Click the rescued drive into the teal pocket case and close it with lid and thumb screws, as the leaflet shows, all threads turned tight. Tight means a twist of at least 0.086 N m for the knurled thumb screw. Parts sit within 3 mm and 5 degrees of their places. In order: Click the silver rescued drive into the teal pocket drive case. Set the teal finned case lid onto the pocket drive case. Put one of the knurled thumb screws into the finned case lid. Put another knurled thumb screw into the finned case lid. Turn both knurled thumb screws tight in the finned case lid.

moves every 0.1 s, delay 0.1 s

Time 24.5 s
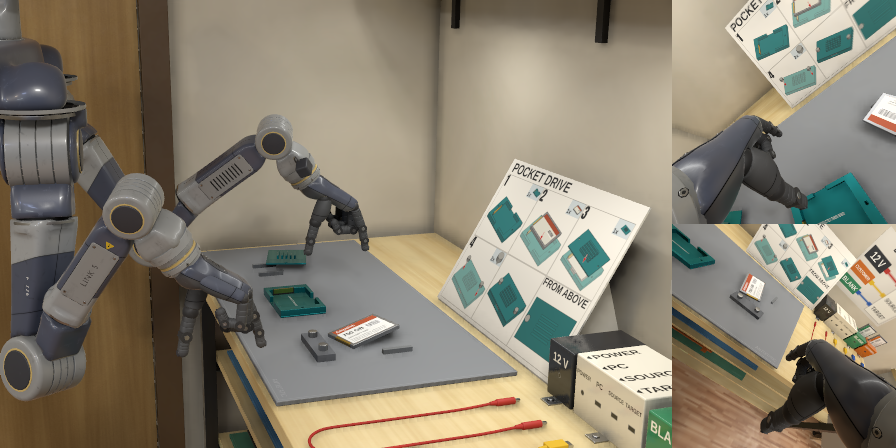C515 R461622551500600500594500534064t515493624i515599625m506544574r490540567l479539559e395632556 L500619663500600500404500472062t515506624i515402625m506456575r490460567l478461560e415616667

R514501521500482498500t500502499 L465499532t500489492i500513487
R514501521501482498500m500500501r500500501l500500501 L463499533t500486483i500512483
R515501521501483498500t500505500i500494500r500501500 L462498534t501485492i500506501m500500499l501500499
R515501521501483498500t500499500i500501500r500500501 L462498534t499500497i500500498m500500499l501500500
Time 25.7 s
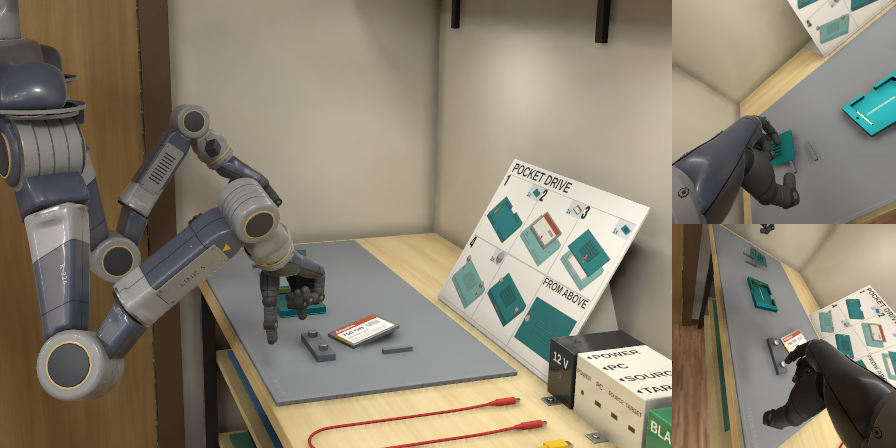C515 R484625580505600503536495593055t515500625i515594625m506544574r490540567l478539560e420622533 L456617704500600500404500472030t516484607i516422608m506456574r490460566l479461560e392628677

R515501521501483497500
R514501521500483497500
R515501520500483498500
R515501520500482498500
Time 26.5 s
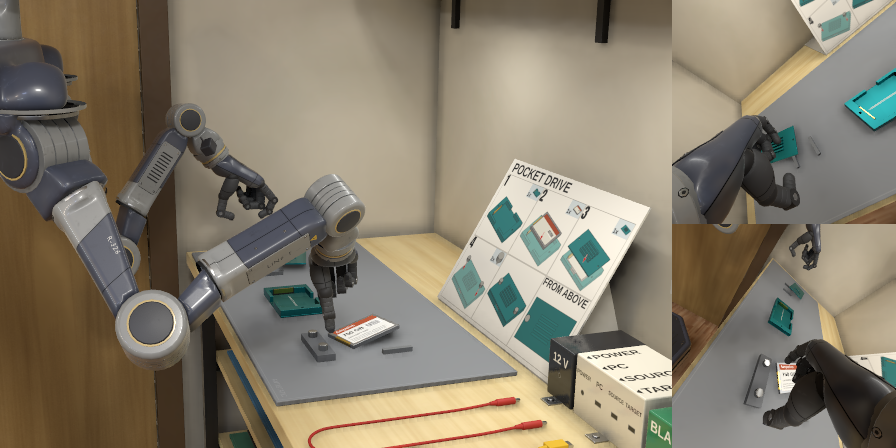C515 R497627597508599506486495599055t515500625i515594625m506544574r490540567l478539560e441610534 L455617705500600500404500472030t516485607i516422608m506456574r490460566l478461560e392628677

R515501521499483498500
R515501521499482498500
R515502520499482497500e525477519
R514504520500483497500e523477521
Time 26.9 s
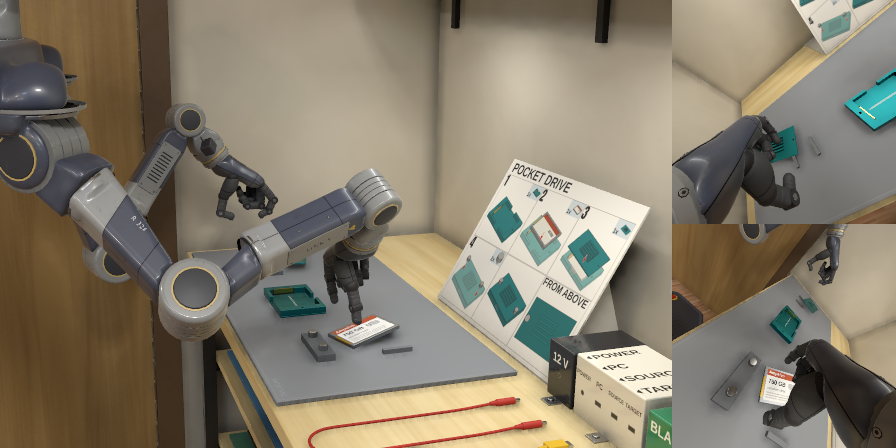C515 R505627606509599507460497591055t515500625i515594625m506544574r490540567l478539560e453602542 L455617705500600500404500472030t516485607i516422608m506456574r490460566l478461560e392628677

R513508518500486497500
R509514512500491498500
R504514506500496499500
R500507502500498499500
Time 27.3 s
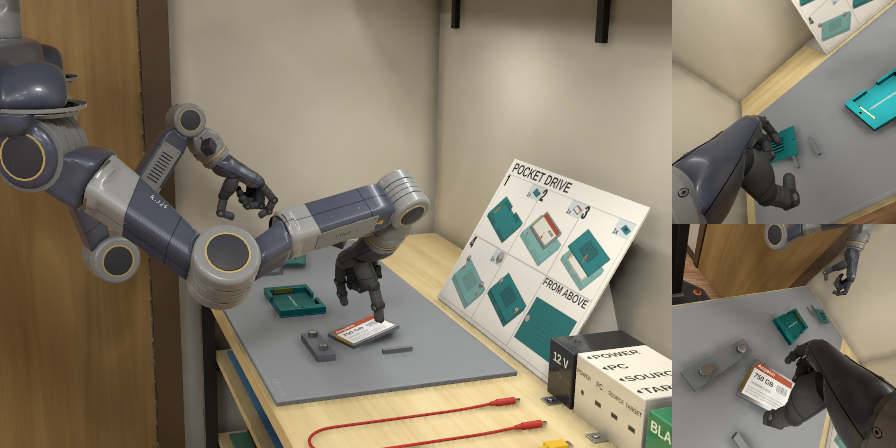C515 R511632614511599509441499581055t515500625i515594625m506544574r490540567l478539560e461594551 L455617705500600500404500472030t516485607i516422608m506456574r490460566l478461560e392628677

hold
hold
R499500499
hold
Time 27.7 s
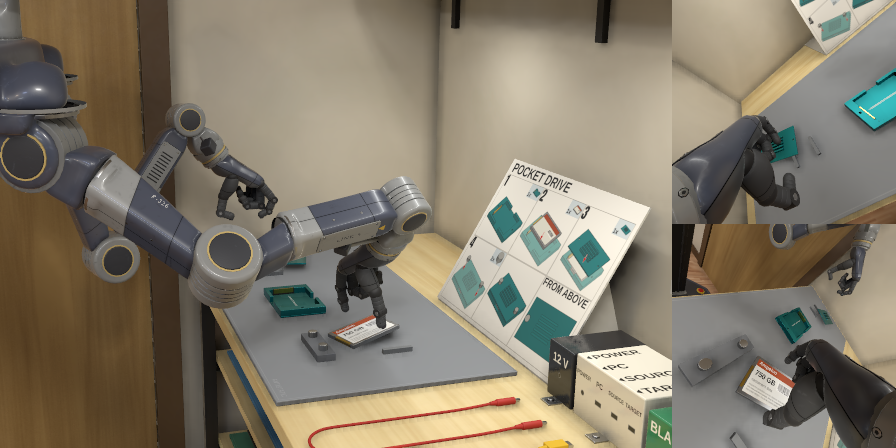C515 R511633614512599509440500580055t515500625i515594625m506544574r490540567l478539560e461595551 L455617705500600500404500472030t516485607i516422608m506456574r490460566l478461560e392628677

R500505500499501500500
R500511501
R499514502499500499500
R500513501499500499500
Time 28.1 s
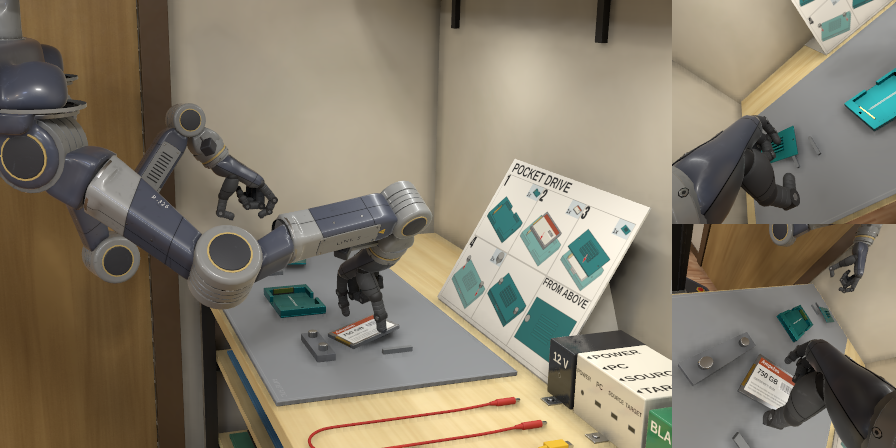C515 R511636615511599508441500580055t515500625i515594625m506544574r490540567l478539560e461595552 L455617705500600500404500472030t516485607i516422608m506456574r490460566l478461560e392628677

R500508500
hold
hold
hold
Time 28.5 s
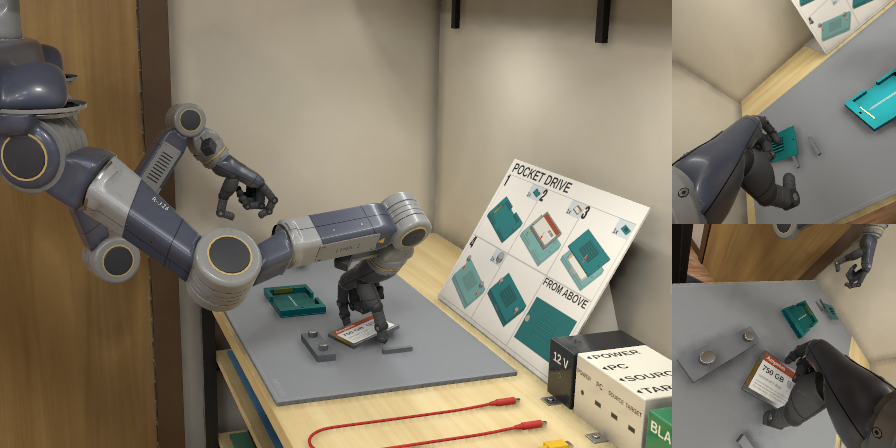C515 R512640615512599507441501580055t515500625i515594625m506544574r490540567l478539560e460596552 L455617705500600500404500472030t516485607i516422608m506456574r490460566l478461560e392628677

hold
hold
R498499500
hold
R498499499
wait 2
R499499500t500503500i500497500
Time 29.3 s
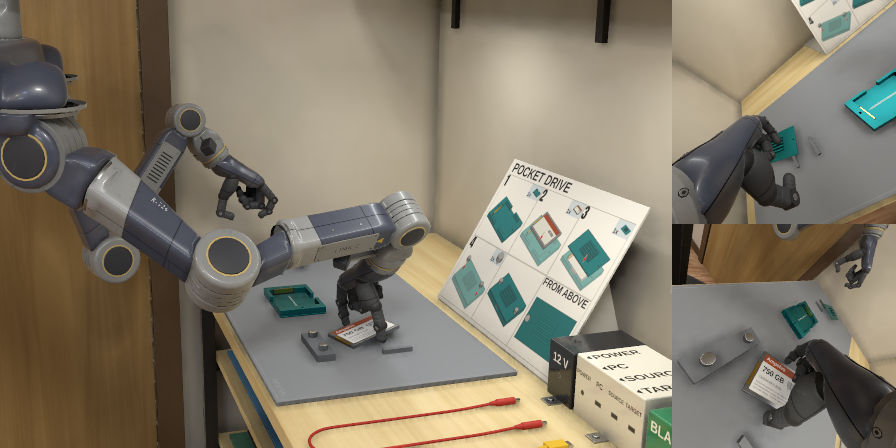C515 R511640615512599507441501580054t515500625i515594625m506544574r490540567l478539560e460597552 L455617705500600500404500472030t516485607i516422608m506456574r490460566l478461560e392628677

Rt500504500i500495500
Rt500504500i500495500
Rt500504500i500495500
Rt500504500i500495500
Rt500504500i500495500
Rt500499500i500499500
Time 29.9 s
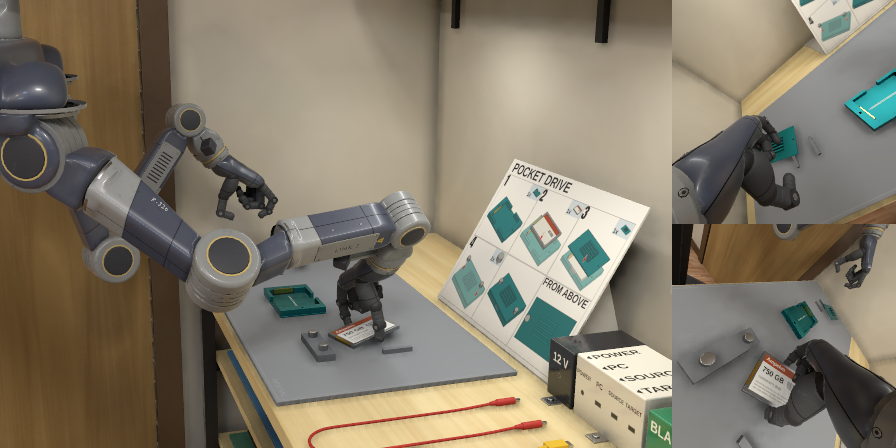C515 R511640615512599507441501580046t515504624i515587625m506544574r490540566l478539560e460597552 L455617705500600500404500472030t516485607i516422608m506456574r490460566l478461560e392628677

Rt500504500i500495500m500500499r500500499
Rt500509500i500491500m500500497r500500497l501500498
Rt500513500i501488500
Rm500500497r500500497l501500497
Rt500513500i501487500m500500497r500500497
Rm500500497r500500497l501500497
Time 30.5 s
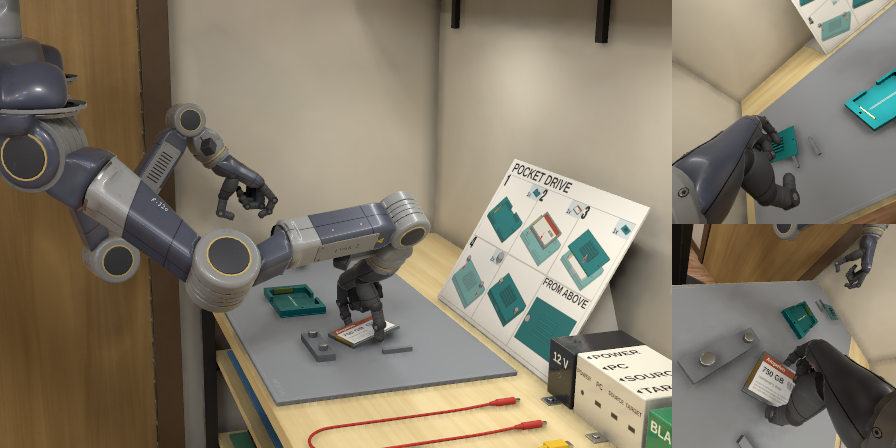C515 R511640615512599507441501580044t515506625i515586625m506544570r490540563l479539557e460597552 L455617705500600500404500472030t516485607i516422608m506456574r490460566l478461560e392628677

Rm500500497r500500497
R499498500m500500497r500500497l500500498
R499491500498500503500m500500497r500500497l500500498
R499481501495501507500
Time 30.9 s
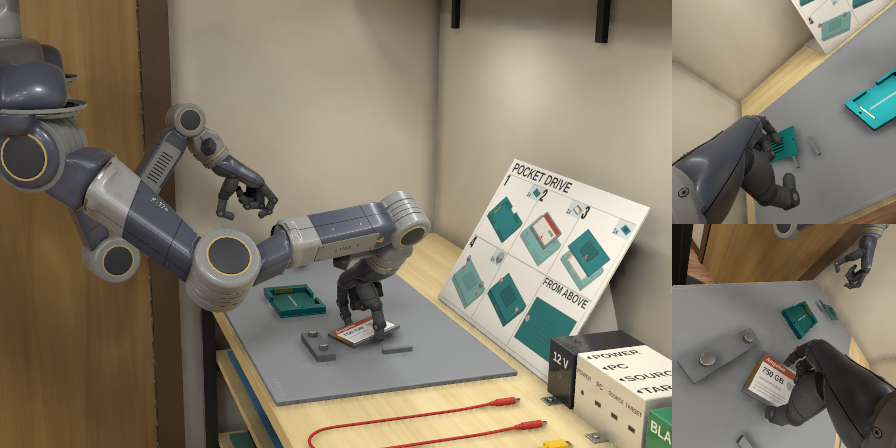C515 R511639615511599507441501580044t515506625i515586626m506544567r490540560l479539554e460596552 L455617705500600500404500472030t516485607i516422608m506456574r490460566l478461560e392628677

R497479506495506508500t501513500m501500497r500501498l500501498
R494482510496512507500
R491489512498515504500
R489496512499517501500m500501499r499501499l500501499
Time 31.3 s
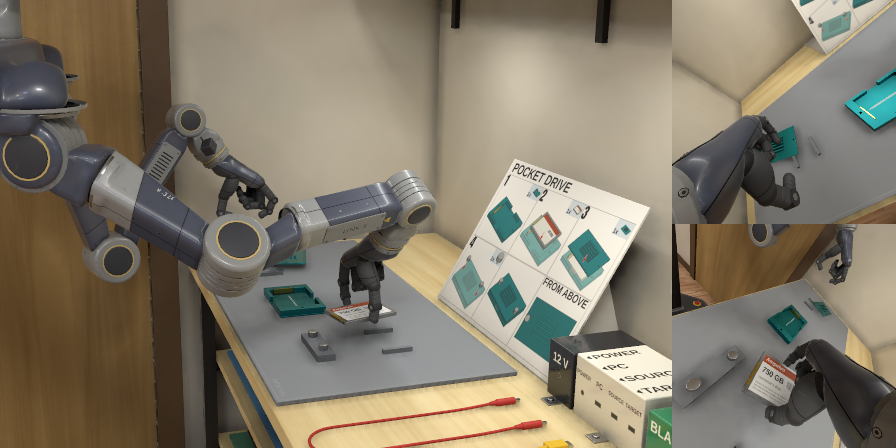C515 R509631618501600500454500589044t515506625i515586626m507544564r491540558l479540552e462593555 L455617705500600500404500472030t516485607i516422608m506456574r490460566l478461560e392628677

R488499512500518500500e490514490
R489499513501518500500e490513491
R489499514501518500500r500501499l500501499e490514494
R489499513500518500500e490514496
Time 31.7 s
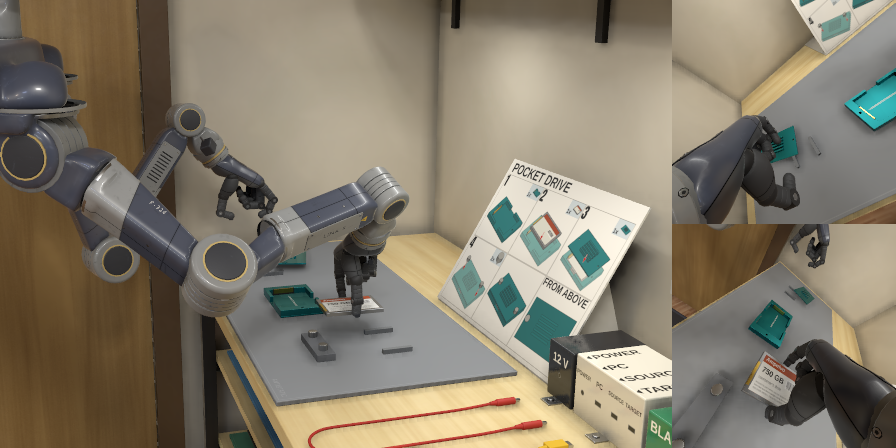C515 R505631624500600500480500598044t515506625i515586626m507545563r490541557l478541551e458600551 L455617705500600500404500472030t516485607i516422608m506456574r490460566l478461560e392628677

R489499513500518500500e491512497
R489499513500518500500
R488499513500517500500
R489499514500517500500
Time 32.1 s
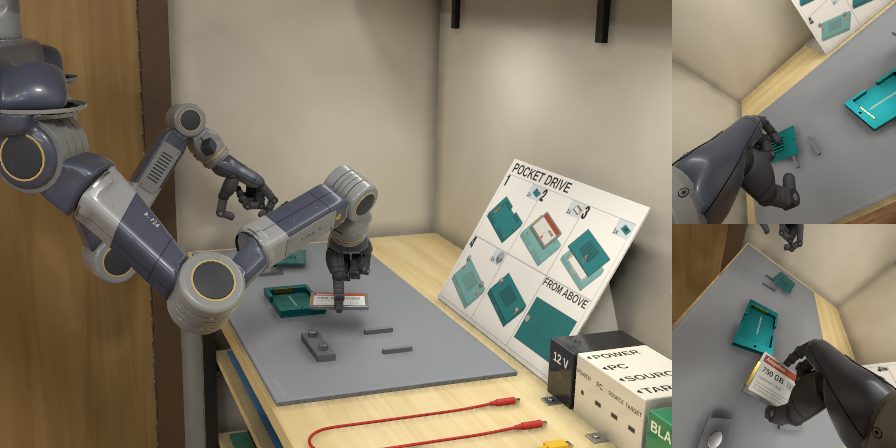C515 R500631630500600500507500600044t515506625i515586626m507545563r490542556l478542551e453605550 L455617705500600500404500472030t516485607i516422608m506456574r490460566l478461560e392628677

R489499514500518499500
R489499513500518499500
R489499513500518500500
R489500513500518500500
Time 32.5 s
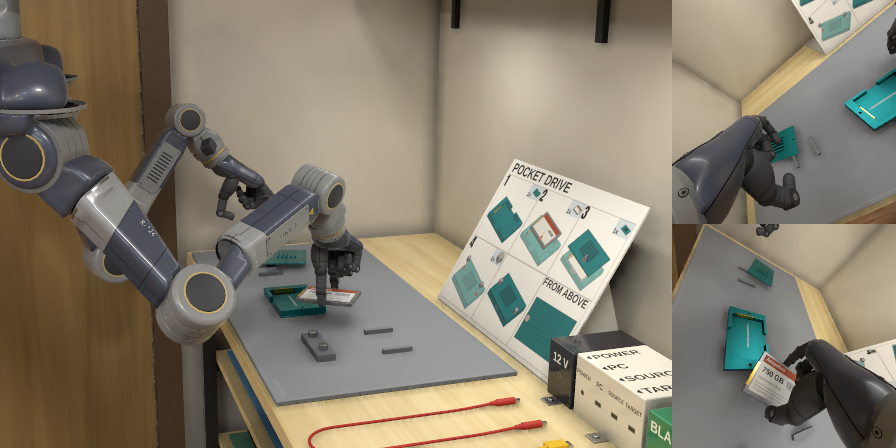C515 R496631636500600500534500594044t515506625i515586626m507545563r490542556l478542551e450609552 L455617705500600500404500472030t516485607i516422608m506456574r490460566l478461560e392628677

R489499513500518500500
R489499513500518500500e498503508
R488499513500518500500
R488499514500518499500
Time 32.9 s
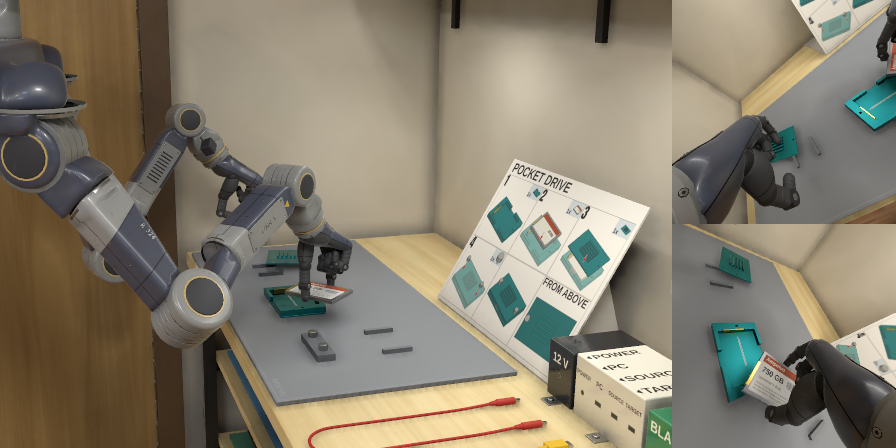C515 R491631642500600500559500581044t515506625i515586626m507545563r490542556l478542551e448611556 L455617705500600500404500472030t516485607i516422608m506456574r490460566l478461560e392628677

R489499514500518499500
R489499513500517500500
R489499513500517500500
R489499513500518500500
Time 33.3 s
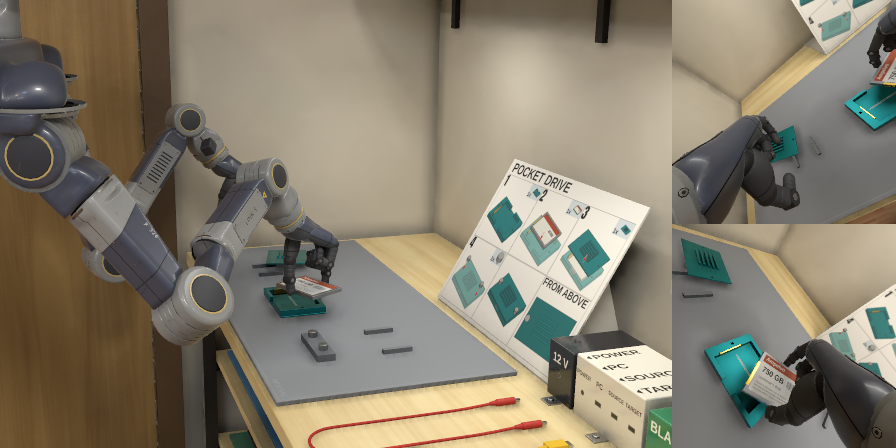C515 R487631648500600500576500565044t515506625i515586626m507545563r490542556l478542551e448612561 L455617705500600500404500472030t516485607i516422608m506456574r490460566l478461560e392628677

R489499513500518500500
R490499512500518500500
R490500512500518499500
R490503512500517499500e502496521
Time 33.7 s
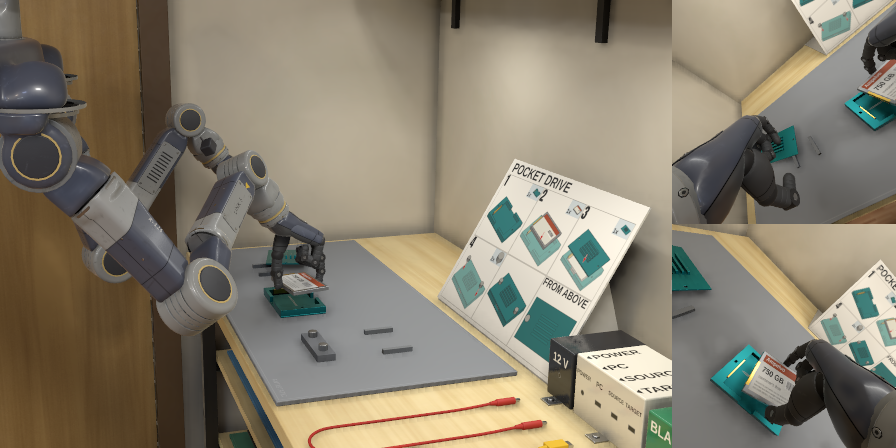C515 R483631655500600500592500538044t515506625i515586626m507545563r490542556l478542551e448612573 L455617705500600500404500472030t516485607i516422608m506456574r490460566l478461560e392628677

R492509508500511500500
R496514503
R499510500
hold
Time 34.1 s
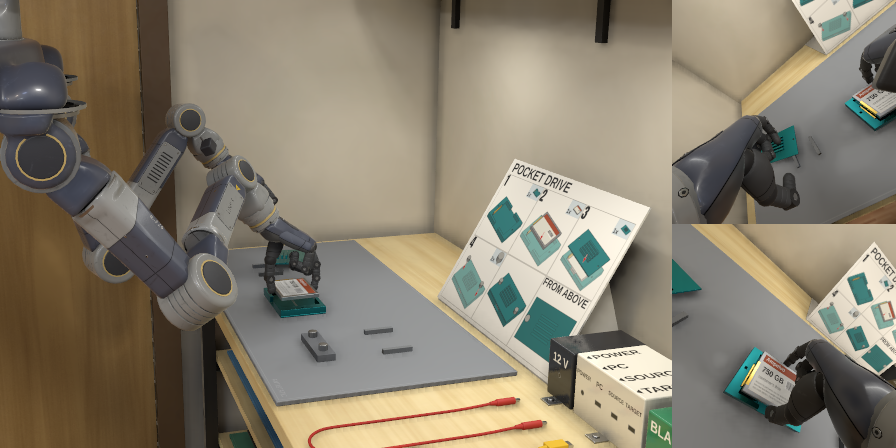C515 R481636657500600500596500529044t515506625i515586626m507545563r490542556l478542551e447612576 L455617705500600500404500472030t516485607i516422608m506456574r490460566l478461560e392628677

R499500498
hold
R499499499
R499498499498500498500
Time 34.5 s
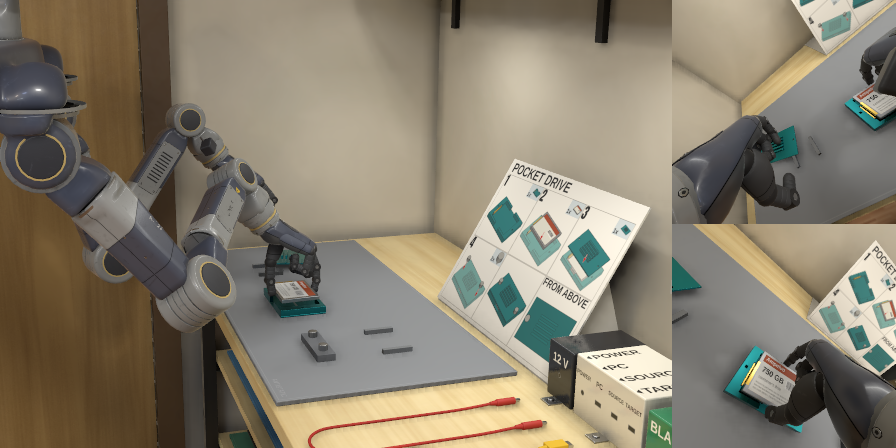C515 R481636657500600500596500529044t515506625i515586626m507545563r490542556l478542551e447613575 L455617705500600500404500472030t516485607i516422608m506456574r490460566l478461560e392628677

R500498499496501496500
R500500499495500495500
R499501500496500496500
R498502499
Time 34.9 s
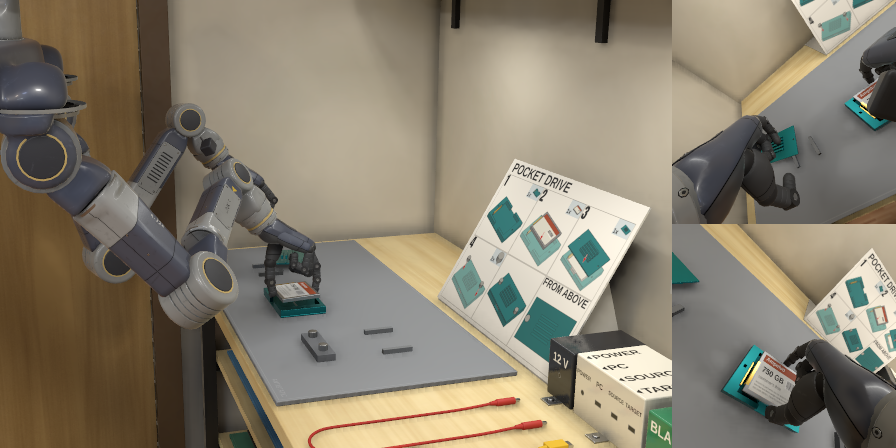C515 R481636657506600493596496529044t515506625i515586626m507545563r490542556l478542551e448612577 L455617705500600500404500472030t516485607i516422608m506456574r490460566l478461560e392628677

R496503498499500499500
R497503500
R498503502500500501500
R499504501502500503500
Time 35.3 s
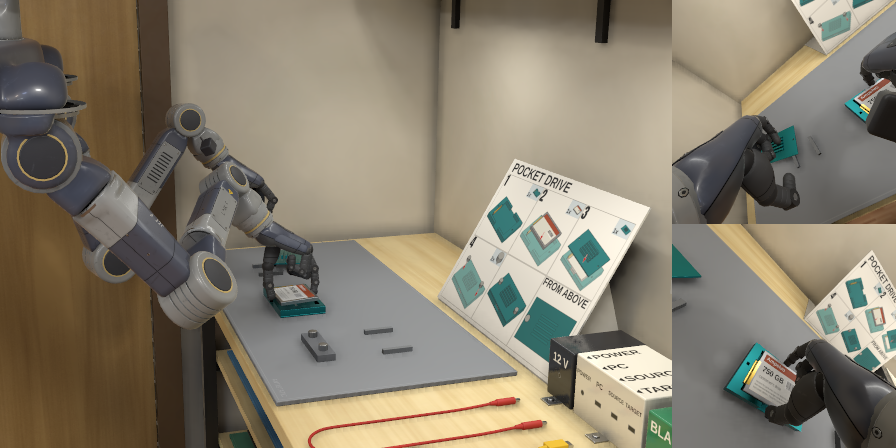C515 R480638657507599492596496529044t515506625i515586626m507545563r490542556l478542551e447612578 L455617705500600500404500472030t516485607i516422608m506456574r490460566l478461560e392628677

R500504499503500504500
R500504498504500505500
R501504498505500505500
R501502498
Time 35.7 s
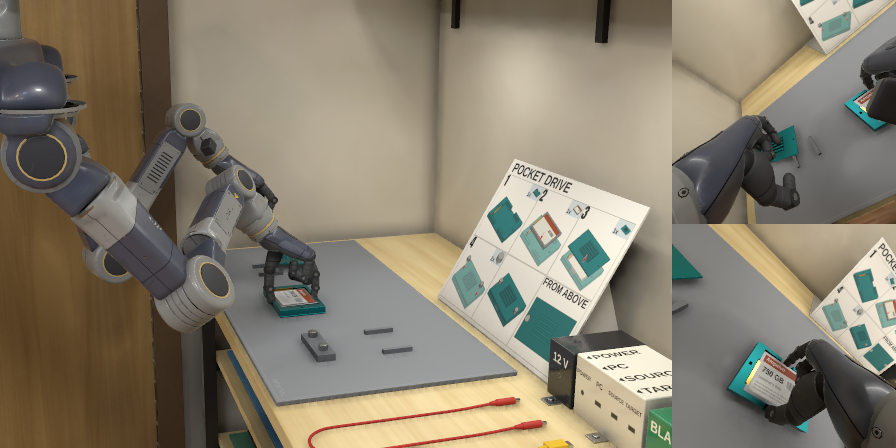C515 R481640657499600498596501529044t515506625i515586626m507545563r490542556l478542551e446614576 L455617705500600500404500472030t516485607i516422608m506456574r490460566l478461560e392628677

hold
hold
Rt501507500i500493500r500501500
Rt500501500i500499500r500501500
Rt500499500i500501500r500499500
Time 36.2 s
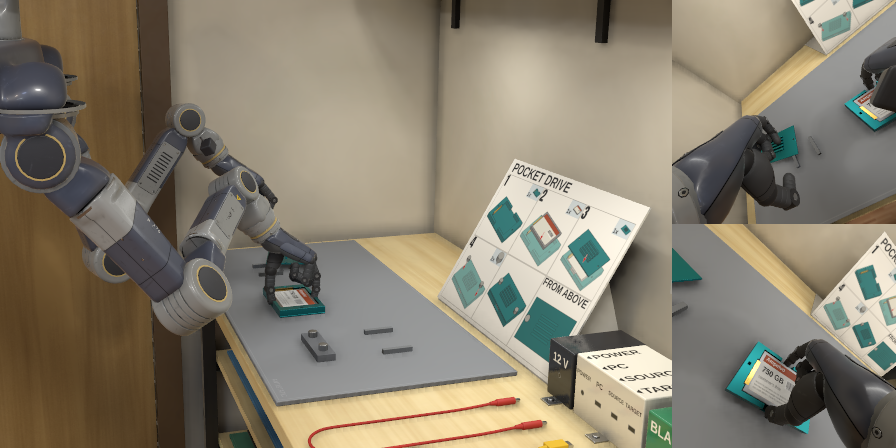C515 R481640657499600499596501529045t515506625i515586626m507545563r490542556l478542551e446614575 L455617705500600500404500472030t516485607i516422608m506456574r490460566l478461560e392628677

Rt500498500i500503500r500499500
Rt500497500i500504500
Rt500497500i500504500
Ri500504500
Rt500499500i500503500
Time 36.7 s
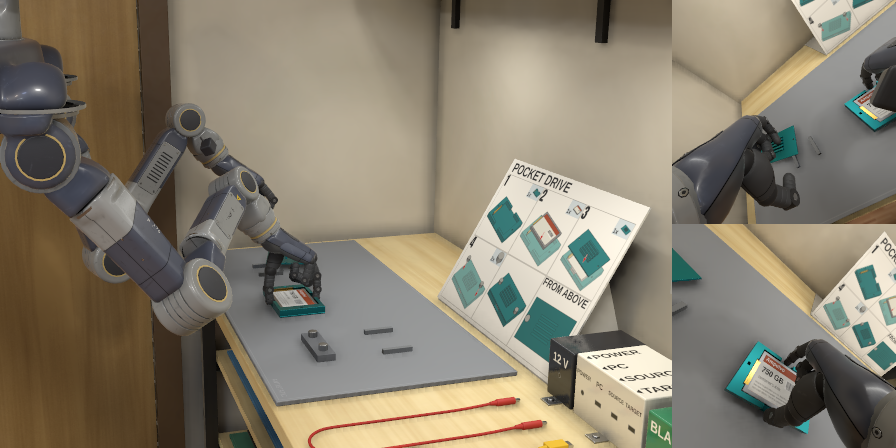C515 R481640657499600499596501529051t516502625i515591626m507545563r490541556l478542551e446614575 L455617705500600500404500472030t516485607i516422608m506456574r490460566l478461560e392628677

R499496499
R498489499501500499500i501500500
R499486499i500501500m500499503r500499502l500499502
R500491499m500499507r500499506l500499503
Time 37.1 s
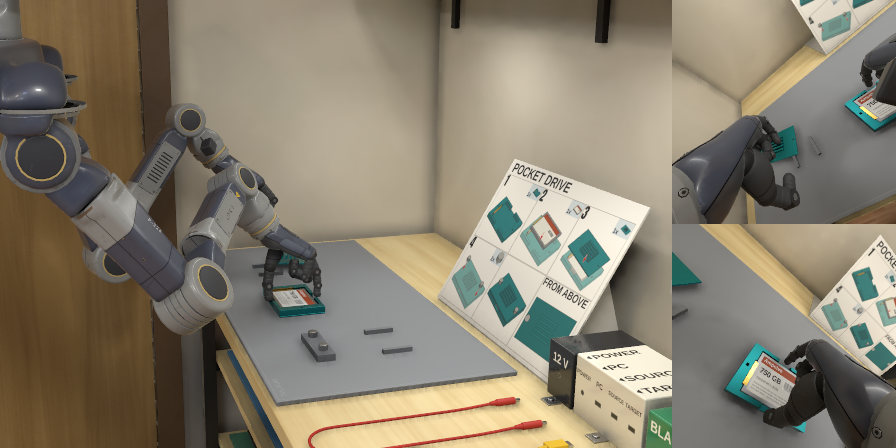C515 R481637657500600500596500529052t516501625i515592626m507545563r490541556l478542551e447613575 L455617705500600500404500472030t516485607i516422608m506456574r490460566l478461560e392628677

R499497500t500499500m500498507l501498506
Rm500499507l500499504
Rm499500505r500500502
Rr500500502l500500502
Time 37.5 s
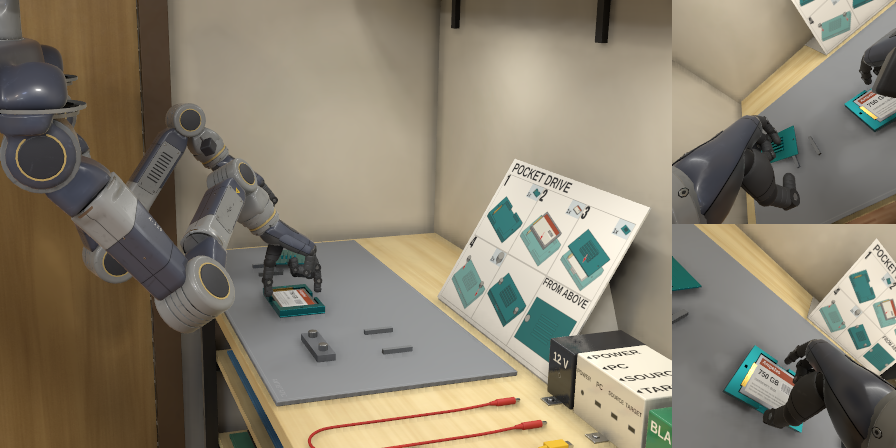C515 R481637657500600500596500529053t515501625i515593626m507543572r490540562l478540556e447613576 L455617705500600500404500472030t516485607i516422608m506456574r490460566l478461560e392628677

Rr500500502
R500499498r500500502
Rr500500502l500500501
Rr500500502
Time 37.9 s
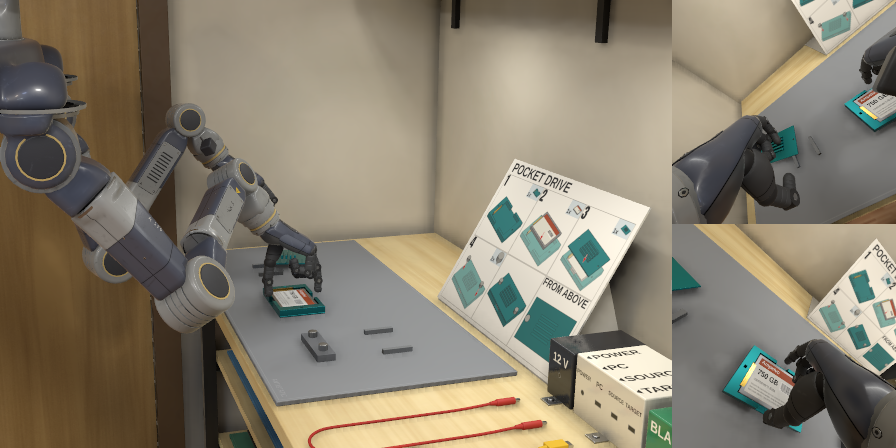C515 R481636657500600500596500529053t515501625i515593626m506543574r490540565l478540558e447613576 L455617705500600500404500472030t516485607i516422608m506456574r490460566l478461560e392628677

hold
Rl501499501
Rt500502500i500498500
Rt500511500i500489500
Ri500489500
Rt499502500i500498500
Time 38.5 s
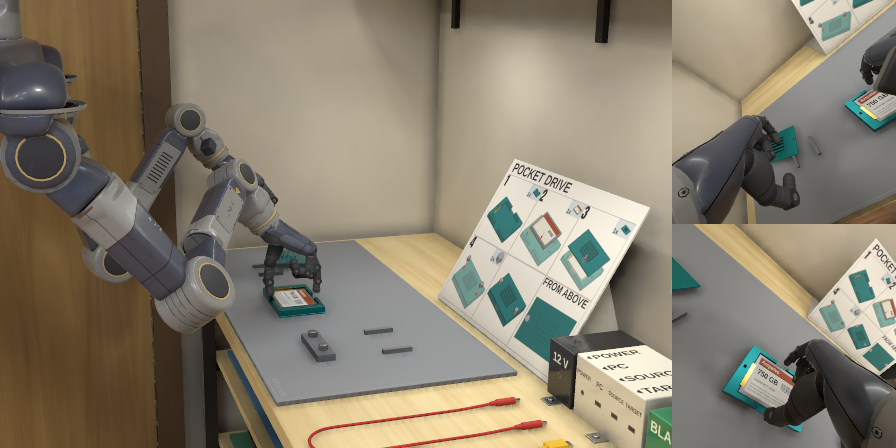C515 R481636657500600500596500529041t516509625i515585626m506543574r490540566l479539559e447613576 L455617705500600500404500472030t516485607i516422608m506456574r490460566l478461560e392628677

Rt500515499i501486499m500500499r500500498l500500499
Rt500502500i500497500m500500501r499500500l500500501
Rl500500501
Rt500496500r500500501l500500501
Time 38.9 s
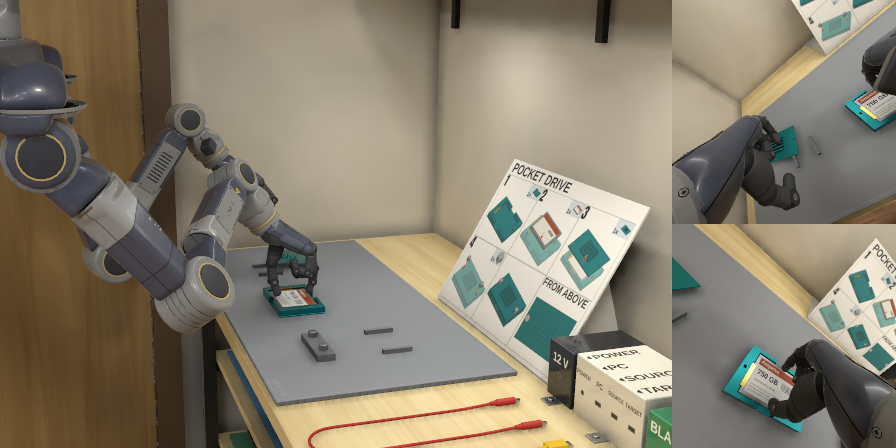C515 R481636657500600500596500529030t515516625i515578625m506543574r490540565l479539559e447613576 L455617705500600500404500472030t516485607i516422608m506456574r490460566l478461560e392628677

hold
R499503500
R498506500
R498507500e500500497
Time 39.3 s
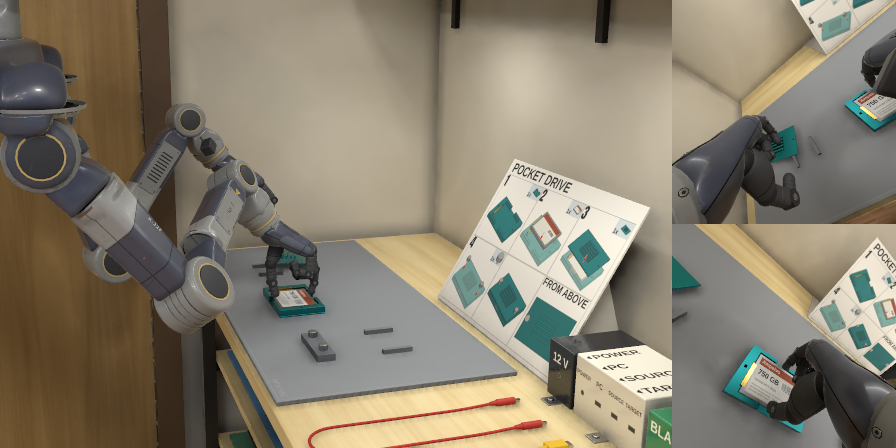C515 R481638657500600500596501529035t515512625i515581626m506543575r490540566l479539560e446614575 L455617705500600500404500472030t516485607i516422608m506456574r490460566l478461560e392628677

R499507499
R499509499i500501500
R499512499
R499515499i500502500
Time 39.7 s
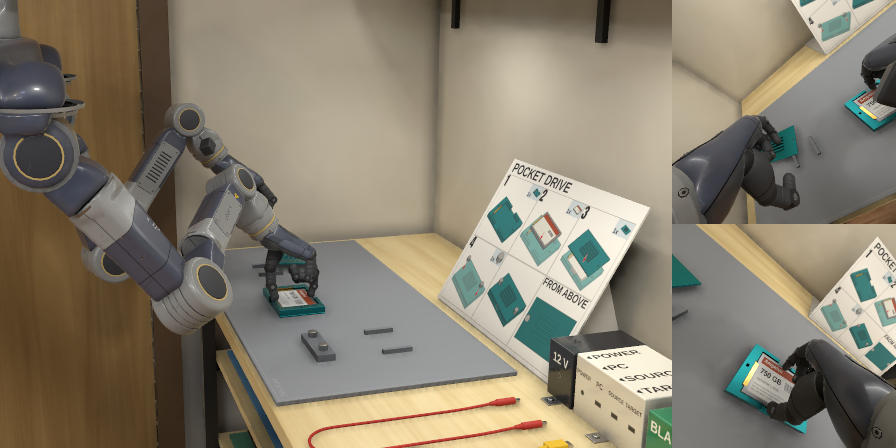C515 R481639657501600501596499529035t515512624i515580625m506543575r490540566l479539560e446613575 L455617705500600500404500472030t516485607i516422608m506456574r490460566l478461560e392628677

R499518499
R499518498
R498517498t501503500i501504500
R498511498i501504501
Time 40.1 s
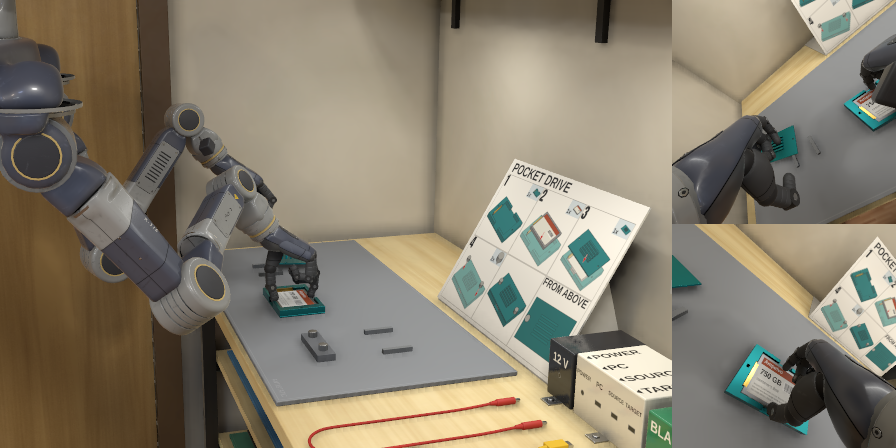C515 R481639657501600501596499529036t515511624i515579625m506543575r490540566l479539560e446614575 L454617705500600500404500472030t516485607i516422608m506456574r490460566l478461560e392628677

R498503498i501504501
R499494499
R499486499t500502501i500504501
R498480499t500500501i500501500
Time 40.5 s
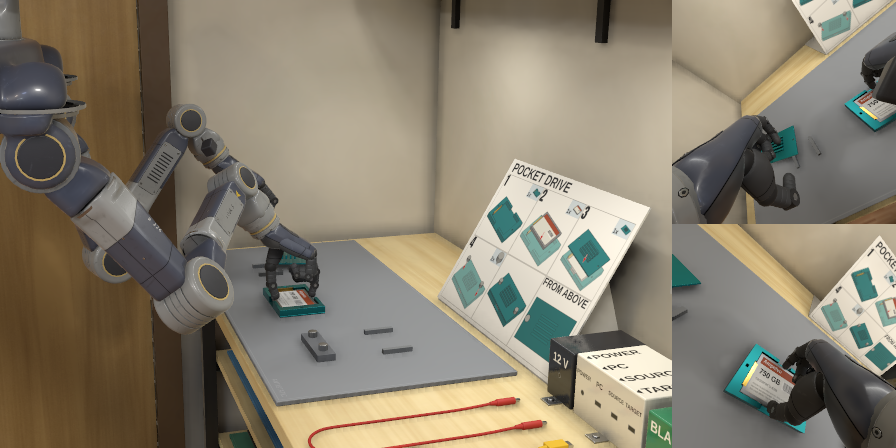C515 R481638657499600500596501529035t515513624i516583626m506543575r490540566l479539560e447613575 L455618705500600500404500472030t516485607i516422608m506456574r490460566l478461560e392628677

R498481499t500499500i500498499
R499489499
hold
hold
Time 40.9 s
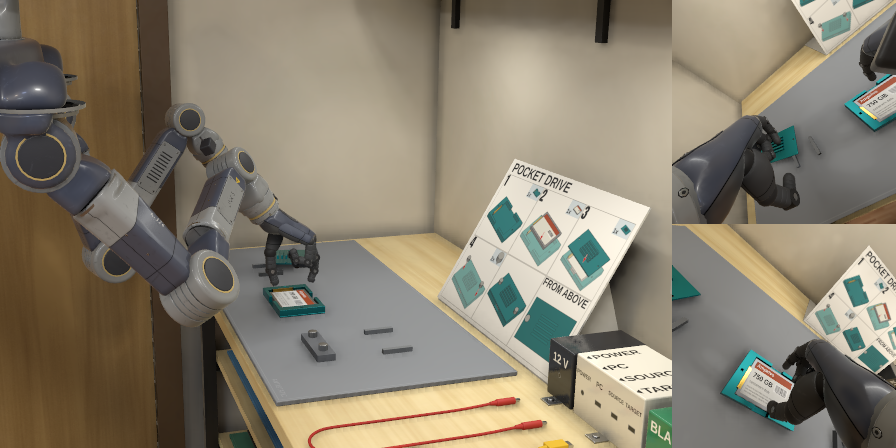C515 R481631657500600500596500529035t515512624i516581625m506543575r490540566l479539560e449611577 L455617705500600500404500472030t516485607i516422608m506456574r490460566l478461560e392628677

hold
Rt500498501i500503501m500500503
Rt500491501i502510502m499503519
Rt500482500i505519500m499524541
Rt500479499i507519499m500547545
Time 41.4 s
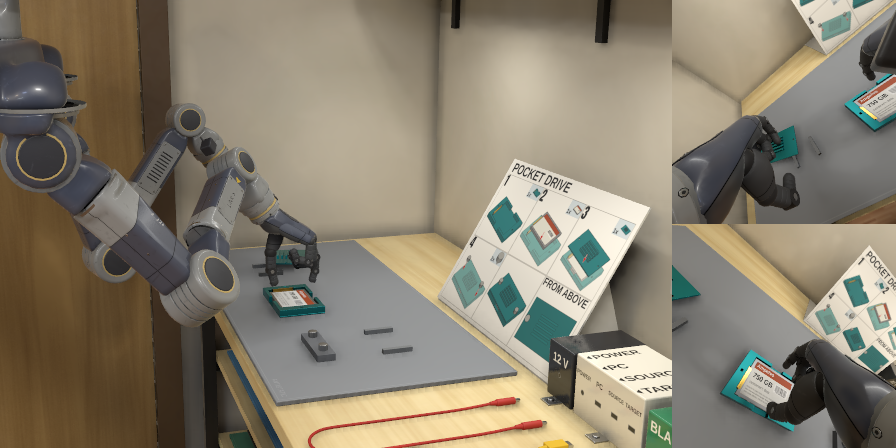C515 R481631657500600500596500529044t515507625i516588626m505544586r490540566l479539560e448611577 L455617705500600500404500472030t516485607i516422608m506456574r490460566l478461560e392628677

Rt500484498i505511499m501559531
R499499499i504506498m501537510
Ri502502499m501521500
hold
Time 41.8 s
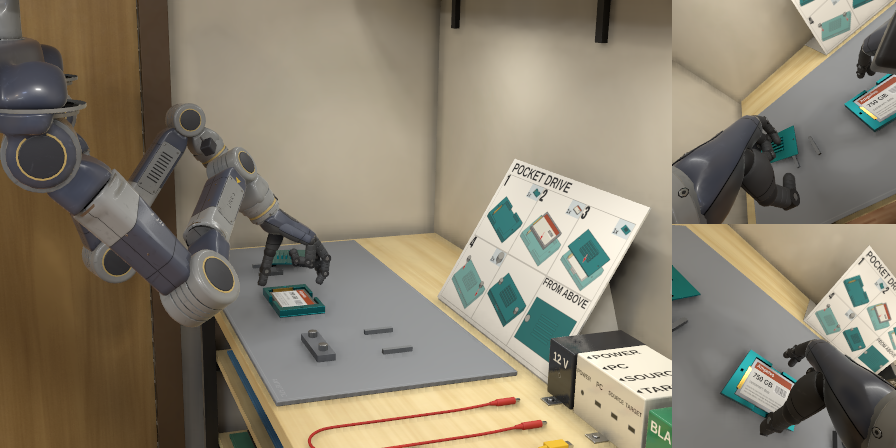C515 R481631657500600500596500529096t515488623i523604625m506600626r490540566l479539560e448611577 L455617705500600500404500472030t516485607i516422608m506456574r490460566l478461560e392628677

R499499498t500503501i500496501m500496500 L500500500
R502496490t500511501i500484501m500487500 L504503506500502500500
R506492478t500515501e502501484 L510507513499504500500
R510489465500499500500t500513500i500488500m500488500e500504473 L516512521498507500500
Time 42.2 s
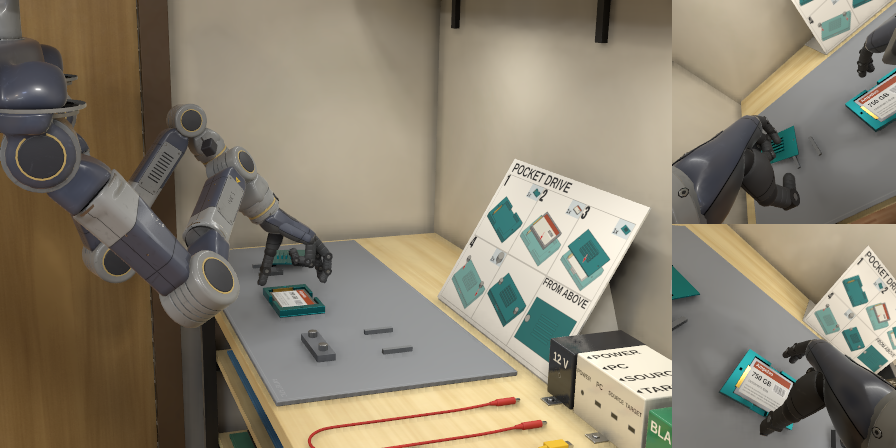C515 R481630654500600500596500529085t515495625i524595626m506595625r490540566l479539560e449611573 L456618708500600499403500474030t516485607i516422608m506456574r490460566l478461560e393627678

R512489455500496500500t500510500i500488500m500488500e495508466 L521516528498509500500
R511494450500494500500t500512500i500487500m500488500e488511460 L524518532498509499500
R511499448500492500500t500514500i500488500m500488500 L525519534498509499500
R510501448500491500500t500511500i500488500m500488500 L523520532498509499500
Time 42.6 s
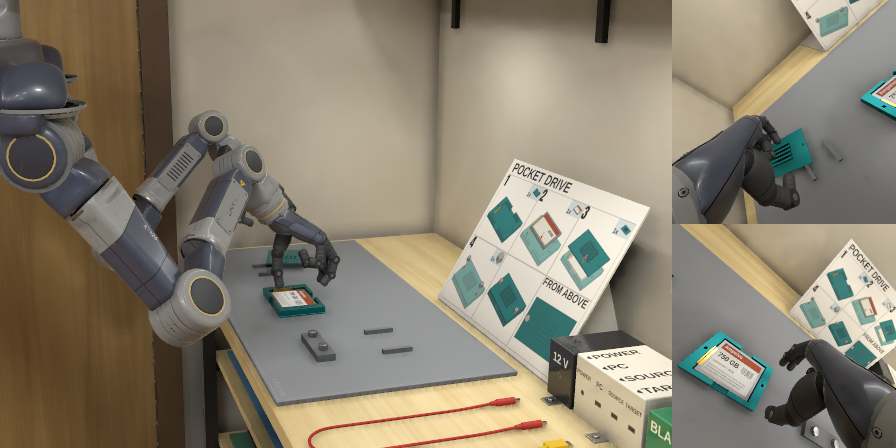C515 R486627634500600500594500535055t515510625i524579625m506581625r490540566l479539560e443616556 L467626720499600496401499487030t516485607i516422608m506456574r490460566l478461560e398623684

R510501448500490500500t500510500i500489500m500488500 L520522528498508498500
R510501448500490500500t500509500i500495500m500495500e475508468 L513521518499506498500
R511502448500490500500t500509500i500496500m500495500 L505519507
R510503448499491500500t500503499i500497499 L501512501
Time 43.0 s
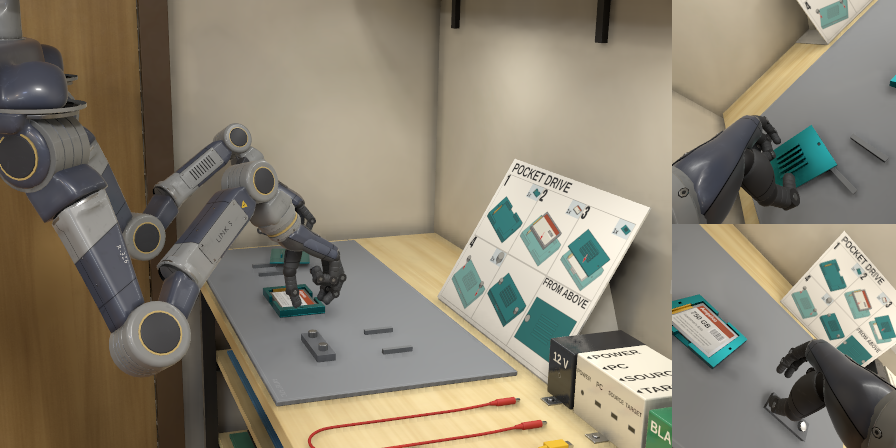C515 R490628614500600501588499547032t515521625i524568625m506569625r490540566l479539560e434620545 L474634730500600493400499497030t516485607i516422608m506456574r490460566l478461560e401621689

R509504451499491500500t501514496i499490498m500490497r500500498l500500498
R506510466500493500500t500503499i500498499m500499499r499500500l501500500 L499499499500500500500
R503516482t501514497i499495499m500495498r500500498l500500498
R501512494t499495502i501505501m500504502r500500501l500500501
